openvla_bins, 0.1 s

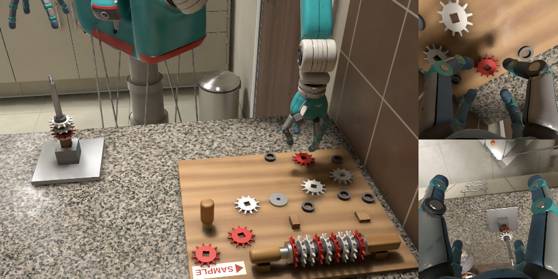R -430 -312 1089, 0 81 59, 71 41 -57, 126, tips 0 -73 123, 72 0 123, 0 72 123, -72 0 123. L 227 -3 1021, 1 81 59, -95 19 -25, 57, tips 0 35 123, 35 0 123, 0 -35 123, -35 0 123. Base. Camera 1568, 0 -81 -59

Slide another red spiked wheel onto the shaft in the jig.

128 128 128 128 128 128 255 128 128 128 128 128 128 128 128 128 128 128 128 130 134 135 128 128 128 116 128 128 128 128 128 128 128 128 128 128 128 128 128 128 128
